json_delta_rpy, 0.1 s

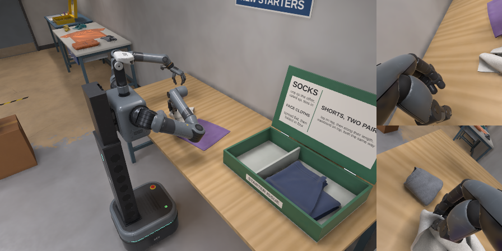R 399 105 96, -2 0 -100, -6 100 0, 0, tips 17 44 121, 25 58 125, 6 58 125, -13 51 121. L 586 332 184, 0 0 -100, -75 66 0, 32, tips 17 -23 124, 26 -70 125, 6 -71 124, -15 -71 121. Base. Camera -310 -1376 1076, 40 72 -56, 85 -52 -6

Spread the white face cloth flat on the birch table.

{"left": {"position": {"x": 0.2, "y": -9.0, "z": -0.3}, "rotation": {"roll": 0.0, "pitch": 0.0, "yaw": -3.6}, "ring": {"ring_x": 0.3, "ring_y": 1.8, "ring_z": -0.1}}}
